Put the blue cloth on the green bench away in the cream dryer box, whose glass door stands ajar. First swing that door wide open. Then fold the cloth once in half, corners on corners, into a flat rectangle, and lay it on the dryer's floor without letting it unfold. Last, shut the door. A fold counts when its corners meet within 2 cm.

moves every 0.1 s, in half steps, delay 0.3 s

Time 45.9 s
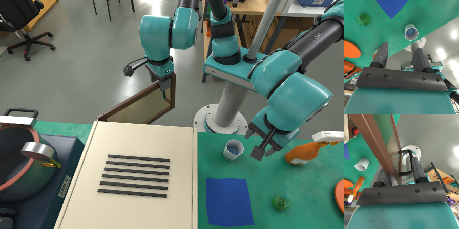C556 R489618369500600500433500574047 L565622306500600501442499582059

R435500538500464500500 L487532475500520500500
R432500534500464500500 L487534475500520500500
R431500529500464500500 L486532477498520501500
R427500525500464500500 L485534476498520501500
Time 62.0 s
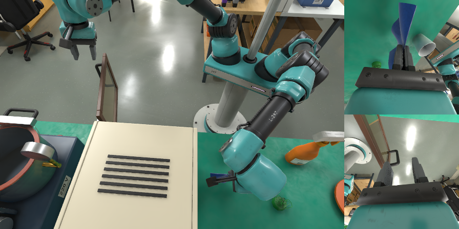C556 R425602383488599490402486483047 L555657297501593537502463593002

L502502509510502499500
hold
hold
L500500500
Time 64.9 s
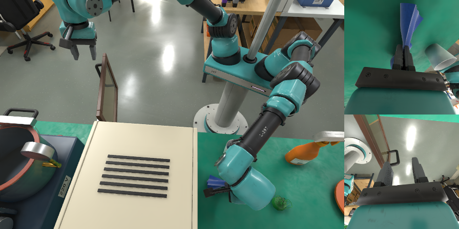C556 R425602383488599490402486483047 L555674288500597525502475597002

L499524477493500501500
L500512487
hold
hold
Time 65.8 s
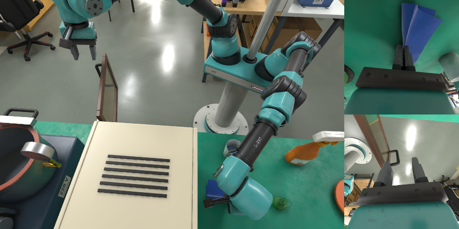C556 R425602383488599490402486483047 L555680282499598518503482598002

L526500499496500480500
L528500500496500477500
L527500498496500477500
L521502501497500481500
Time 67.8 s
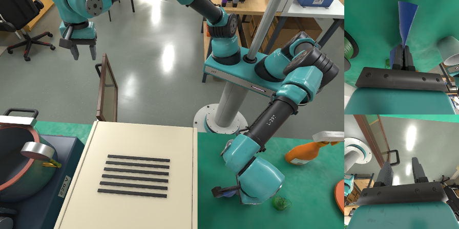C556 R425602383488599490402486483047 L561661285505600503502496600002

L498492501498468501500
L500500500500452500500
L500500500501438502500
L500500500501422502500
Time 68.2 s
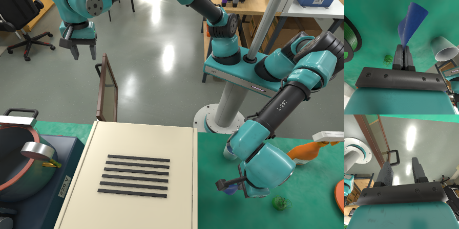C556 R425602383488599490402486483047 L560656286501600500490500599002

L500500500500408500500
L500500500500402500500
L500500500500396500500
L500500500500396500500
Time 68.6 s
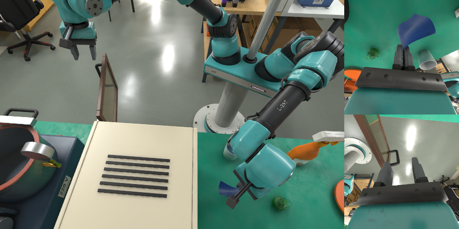C556 R425602383488599490402486483047 L560655286500600500437500578002

L500500500500396500500
L500500500501396502500
L500500500501396502500
L500500500500396500500
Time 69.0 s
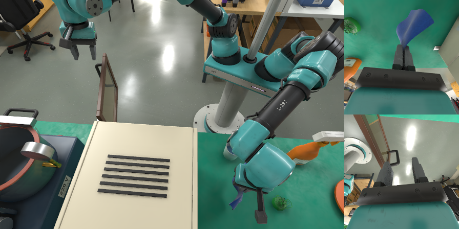C556 R425602383488599490402486483047 L560655286500600500400500509002

L500500500500396500500
L500500500500398500500
L500500500500404500500
L500500500500416500500
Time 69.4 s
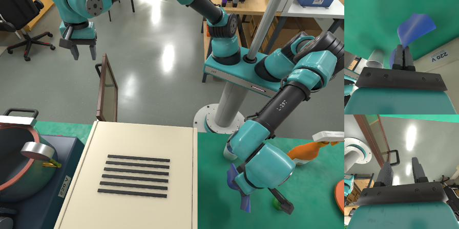C556 R425602383488599490402486483047 L560656286500600500424500435002

L500500500500430500500
L500500500498444501500
L500500500498460501500
L500498500500478500500
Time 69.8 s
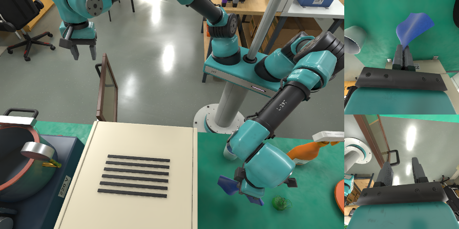C556 R425602383488599490402486483047 L560655286501600500479501402002

hold
L500500500
hold
hold
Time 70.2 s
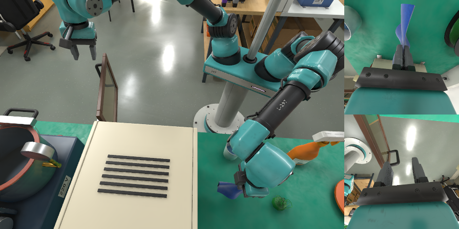C556 R425602383488599490402486483047 L560655286500600500498500400002

hold
hold
hold
hold
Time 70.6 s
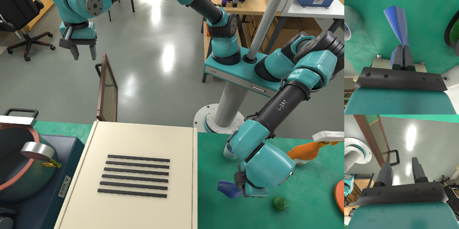C556 R425602383488599490402486483047 L560655286500600500497500400002

hold
hold
hold
hold
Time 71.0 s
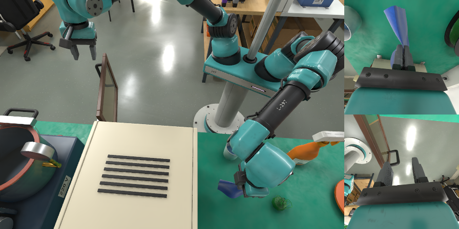C556 R425602383488599490402486483047 L560655286500600500497500400002

hold
hold
hold
hold
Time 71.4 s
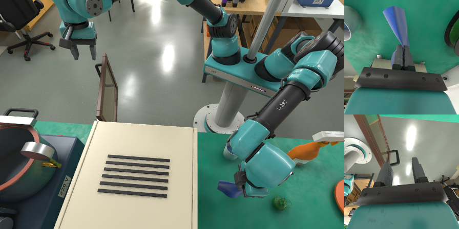C556 R425602383488599490402486483047 L560655286500600500497500400002

L501500507507500499500
L500502516516500500500
L501504526523500499500
L500504534528500500500
L501506538534500500500
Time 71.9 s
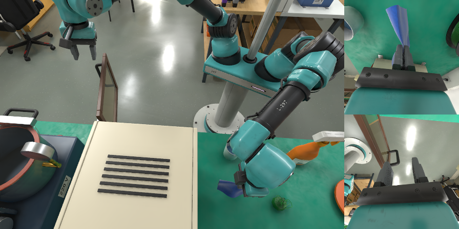C556 R425602383488599490402486483047 L560656287500600505497505400002

L502504540536500499500
L501506536533500499500
L502506530526500499500
L502516527512500498500
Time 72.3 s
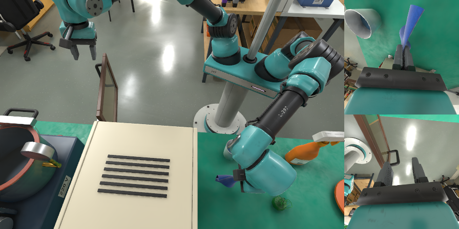C556 R425602383488599490402486483047 L561657296501596529497529404002

L502524522499500498500
L500530503490500501500
L499534483487500500500
L500534469487500500500
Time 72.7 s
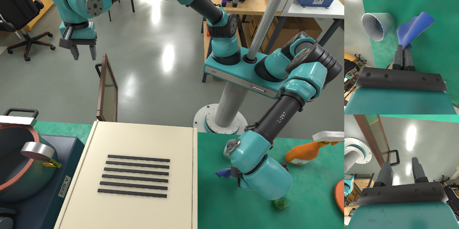C556 R425602383488599490402486483047 L561660301501592538498538408002

L501532463490498501500
L498532460490498501500
L498532460493500501500
L499532462493502501500
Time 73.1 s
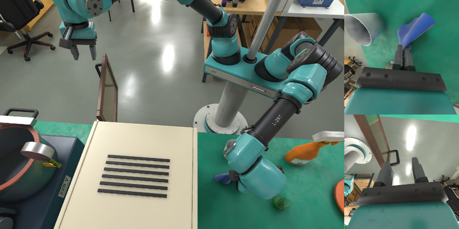C556 R425602383488599490402486483047 L561667296501595530498530405002

L501530463493500501500
L497530466493500501500
L497530466492500499500
L498526470492500499500
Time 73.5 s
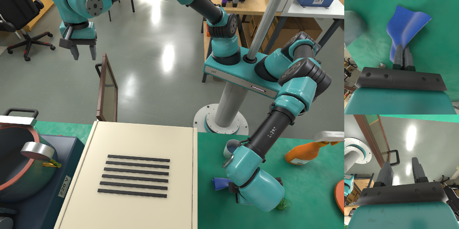C556 R425602383488599490402486483047 L561674287501597525498525403002

L499522474
L500514484497500500500
hold
hold
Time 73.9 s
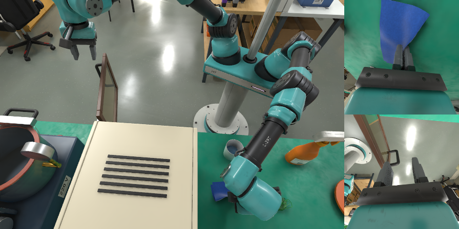C556 R425602383488599490402486483047 L560680281501598520498520402002

hold
hold
L501482507
L500462516
L502438524500502500500
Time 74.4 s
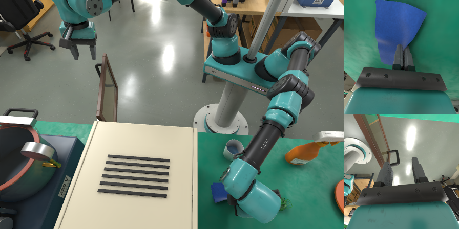C556 R425602383488599490402486483047 L560680280501598519498519402002

L502426530501502502500
L501414533501502502500
L503418534
L504418539502502499500
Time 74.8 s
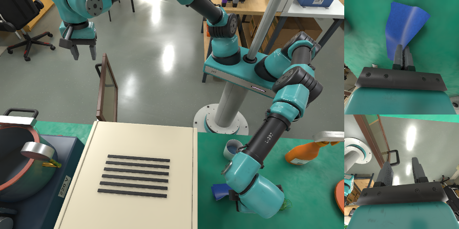C556 R425602383488599490402486483047 L561670284501598519497519402002

L502422546
L499430558500502500500
L495438575
L492456590498504501500
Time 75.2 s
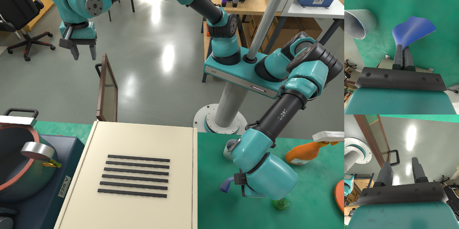C556 R425602383488599490402486483047 L561652292501598520496520402002

L488472598497504500500
L485480604497504500500
L479484603496504501500
L459488591494502502500
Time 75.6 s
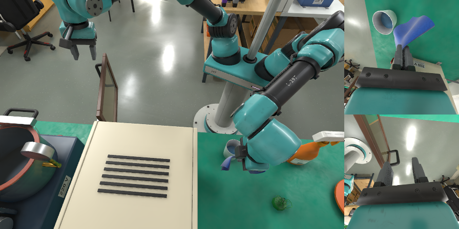C556 R425602383488599490402486483047 L559641310501598519493519402002

L435494575494502502500
L411502553494504502500
L398508528493504504500
L392514514493504504500
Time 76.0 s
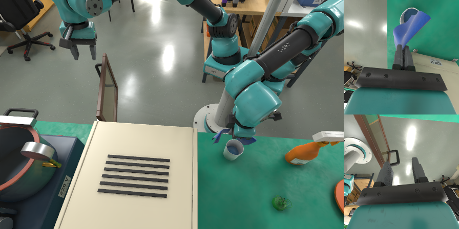C556 R425602383488599490402486483047 L552637331501599514491514401002

L393514509493504504500
L391514507493504504500
L391514507491502505500
L389514507491502505500
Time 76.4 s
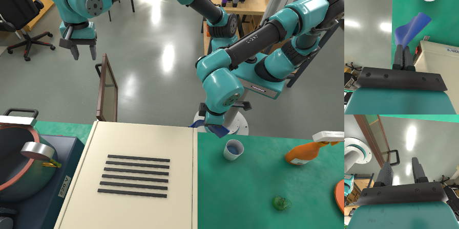C556 R425602383488599490402486483047 L530639337499600509488509401002

L394514505492504506500
L408518496492502506500
L429518486491502508500
L446520472489502509500
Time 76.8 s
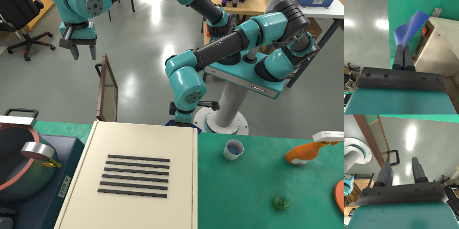C556 R425602383488599490402486483047 L505642338497600503485502401002

L467524454485500510500
L483528442481500511500
L490524441476502509500
L491524445474500506500
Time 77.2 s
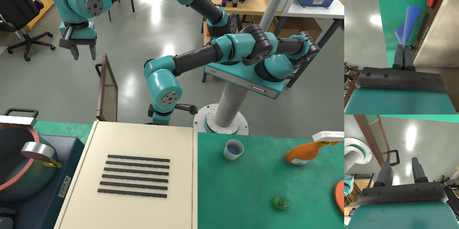C556 R425602383488599490402486483047 L491647334491599496484494401002

L491524445471500506500
L492522444469500503500
L494518443466498503500
L492516444464498501500
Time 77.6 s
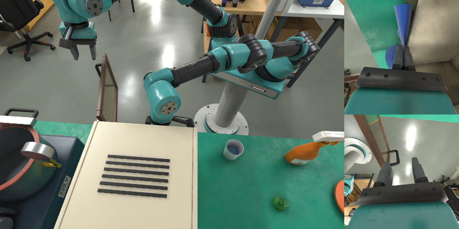C556 R425602383488599490402486483047 L488652322485596478485476404002

L492510444463498502500
L491510445463498502500
L493502448464496501500
L494502455470496502500
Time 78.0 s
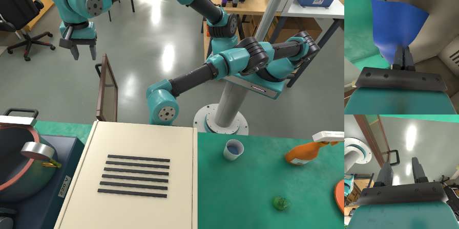C556 R425602383488599490402486483047 L487656310485588454486452413002

L494498468476498502500
L496498480484500500500
hold
L500500497498500501500
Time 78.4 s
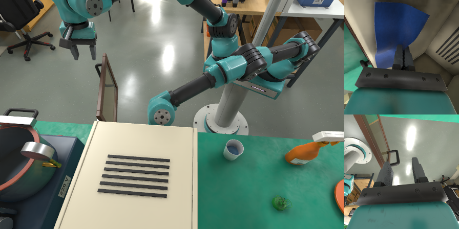C556 R425602383488599490402486483047 L486657299486574434488433427002

hold
hold
hold
L500500500500500500516
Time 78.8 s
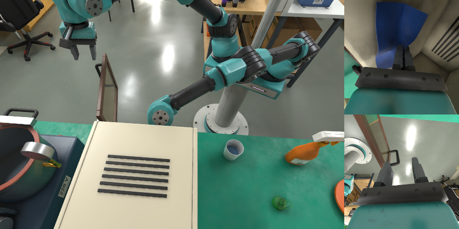C556 R425602383488599490402486483047 L485657298485571431489430430002

hold
hold
hold
L500498503502502499500
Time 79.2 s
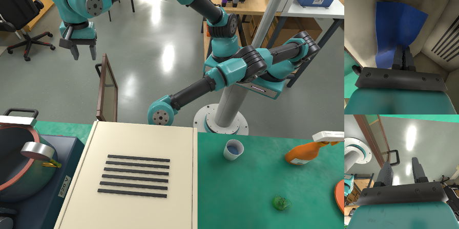C556 R425602383488599490402486483047 L485657298485571431489430430013

L502494512504504499500
L503490516504504499500
hold
L500498513503502500500
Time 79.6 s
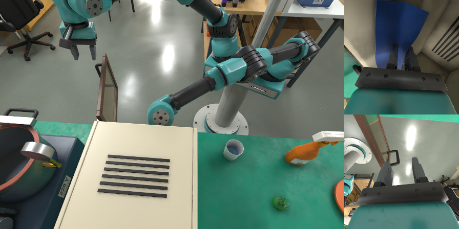C556 R425602383488599490402486483047 L485656299485572432487431429018

L504492533509506498500
L509482555513510497500
L512476571516512494500
L515472581516512492500
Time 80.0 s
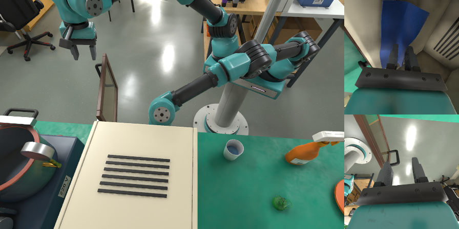C556 R425602383488599490402486483047 L486655303483575435485433427018

L518468587516512492500
L531464584518512493500
L549462574519512492500
L566460557516510492500
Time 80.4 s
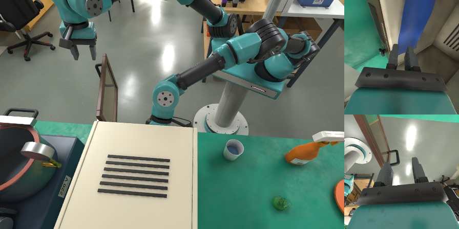C556 R425602383488599490402486483047 L489649320482582446475443422018

L582458539514508491500
L593458527513506494500
L596460519513504494500
L594460516512504493500
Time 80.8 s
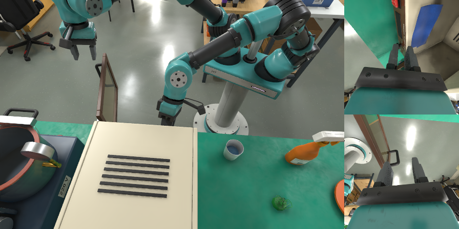C556 R425602383488599490402486483047 L502640333483589457466454418018

L592460517511504494500
L595458517511504494500
L595460517512504493500
L595458517513504494500
